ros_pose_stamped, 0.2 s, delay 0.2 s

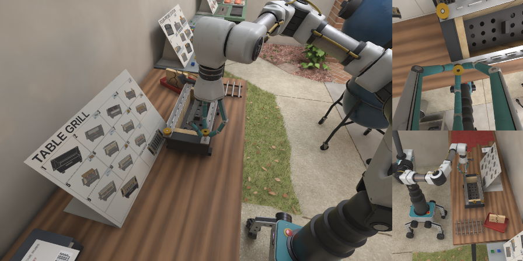R 557 8 1015, 0 0 -100, -59 -81 0, 20, tips 0 -16 198, 15 8 200, -13 9 199. Base. Camera 447 443 1462, 22 -68 -70, -94 -34 3
pose: {position: {x: 0.5573, y: 0.0077, z: 1.0150}, orientation: {x: -0.950, y: 0.311, z: 0.000, w: 0.000}}
gripper: {position: 0.0200}
thumb: {thumb_x: 0.0000, thumb_y: -0.0159, thumb_z: 0.1981}
index: {index_x: 0.0152, index_y: 0.0085, index_z: 0.1995}
middle: {middle_x: -0.0134, middle_y: 0.0087, middle_z: 0.1988}
base: {forward: 0.0000, left: 0.0000, turn_left: 0.000}

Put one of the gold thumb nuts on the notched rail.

pose: {position: {x: 0.5555, y: 0.0077, z: 1.0129}, orientation: {x: -0.953, y: 0.303, z: 0.005, w: 0.000}}
gripper: {position: 0.0228}
thumb: {thumb_x: 0.0000, thumb_y: 0.0078, thumb_z: 0.1892}
index: {index_x: -0.0199, index_y: -0.0125, index_z: 0.1815}
middle: {middle_x: 0.0195, middle_y: -0.0083, middle_z: 0.1828}
base: {forward: 0.0000, left: 0.0001, turn_left: 0.000}
